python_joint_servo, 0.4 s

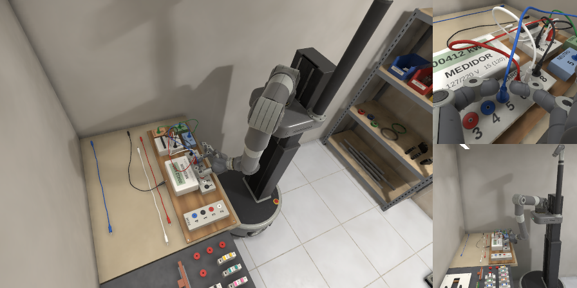R joints -41 71 0 128 -130 81 -94, 470 30 936, 69 -58 -42, -64 -77 0, 13, tips 0 -20 158, 30 112 167, 0 17 159, -30 117 164. Torso joints 962. Base. Camera 774 674 1952, -34 -55 -76, -91 41 11
arm.servo_j([-0.722, 1.231, -0.002, 2.234, -2.263, 1.422, -1.637])
arm.gripper.move(0.013)
arm.move_thumb(0.000, -0.020, 0.158)
arm.move_index(0.030, 0.112, 0.167)
arm.move_middle(0.000, 0.017, 0.159)
arm.move_ring(-0.030, 0.117, 0.164)
torso.move(0.962)
base.move(0.000, 0.000, 0.000)

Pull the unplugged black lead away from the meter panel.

arm.servo_j([-0.767, 1.163, 0.070, 2.236, -2.158, 1.454, -1.720])
arm.gripper.move(0.025)
arm.move_thumb(0.000, -0.025, 0.157)
arm.move_index(0.030, 0.124, 0.158)
arm.move_middle(0.000, 0.024, 0.160)
arm.move_ring(-0.030, 0.125, 0.157)
